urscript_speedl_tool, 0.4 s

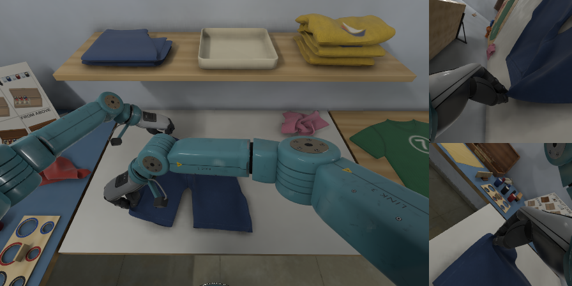R -231 516 219, -7 100 -1, -99 -7 -13, 0, tips 13 39 125, 18 52 126, 4 53 127. L -177 530 486, 8 96 28, -98 13 -17, 0, tips 13 -38 125, 21 -50 125, 4 -51 126. Base. Head 0 50. Camera 606, 0 76 65, 100 0 0

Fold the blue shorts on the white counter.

speedl(in_tool([0.029, -0.027, -0.079, 0.01, -0.01, 0.06]), a=5) # right
rq_move(255) # right
set_thumb([0.000, 0.000, 0.000]) # right
set_index([0.000, 0.000, 0.000]) # right
set_middle([0.000, 0.000, 0.000]) # right
speedl(in_tool([0.003, -0.045, -0.033, -0.03, -0.02, 0.04]), a=5) # left
rq_move(255) # left
set_thumb([0.000, 0.000, 0.000]) # left
set_index([0.000, 0.000, 0.000]) # left
set_middle([0.000, 0.000, 0.000]) # left
set_base([0.000, 0.000, 0.000])
set_head([0.00, 0.00])
